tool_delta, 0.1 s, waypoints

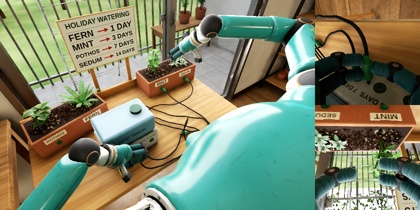R 75 394 724, -42 74 52, -78 0 -63, 26, tips 0 -22 129, 12 21 131, -12 21 130. L -79 566 310, 46 81 36, -74 58 -34, 8, tips 0 13 129, 12 -13 129, -12 -11 131. Base. Camera 616, -2 70 72, 100 2 0

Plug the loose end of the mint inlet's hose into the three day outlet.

R500500500500500500501t500499500i500501500m500500500 L498508503500500500492t500487491i500510494m500513492 B500500500
